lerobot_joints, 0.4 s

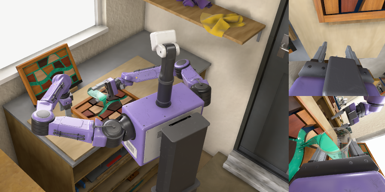R joints 80 28 75 78 21 -46 4, 543 77 114, -2 99 -13, 29 13 95, 67. L joints 105 58 69 102 -54 -97 -19, 510 280 100, 0 0 -100, -100 0 0, 63. Torso joints 756. Base. Camera -855 772 1457, 61 -45 -65, -56 -83 5
{"right_j1.pos": 79.5, "right_j2.pos": 28.1, "right_j3.pos": 75.1, "right_j4.pos": 78.4, "right_j5.pos": 21.1, "right_j6.pos": -46.1, "right_j7.pos": 4.2, "right_grip.pos": 72, "left_j1.pos": 105.2, "left_j2.pos": 58.2, "left_j3.pos": 69.4, "left_j4.pos": 101.9, "left_j5.pos": -54.4, "left_j6.pos": -97.1, "left_j7.pos": -18.6, "left_grip.pos": 67, "t1.pos": 755.8, "forward.pos": 0.0, "left.pos": 0.0, "turn_left.pos": 0.0}

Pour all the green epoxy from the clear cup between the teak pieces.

{"right_j1.pos": 77.5, "right_j2.pos": 29.0, "right_j3.pos": 77.1, "right_j4.pos": 82.8, "right_j5.pos": 20.2, "right_j6.pos": -39.7, "right_j7.pos": -2.4, "right_grip.pos": 70, "left_j1.pos": 105.2, "left_j2.pos": 58.2, "left_j3.pos": 69.4, "left_j4.pos": 102.0, "left_j5.pos": -54.4, "left_j6.pos": -97.1, "left_j7.pos": -18.6, "left_grip.pos": 67, "t1.pos": 755.8, "forward.pos": 0.0, "left.pos": 0.0, "turn_left.pos": 0.0}
